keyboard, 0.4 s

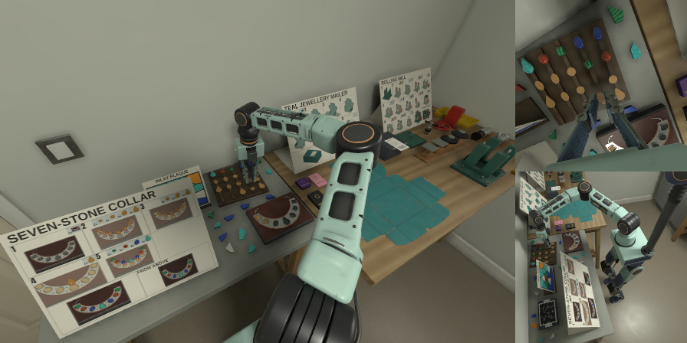R -29 633 642, 0 100 1, 96 0 26, 17. Base. Head -29 43. Camera 1558, 0 68 73, 100 0 0

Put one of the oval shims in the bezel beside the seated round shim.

> d36 r5 s78 e6 x1
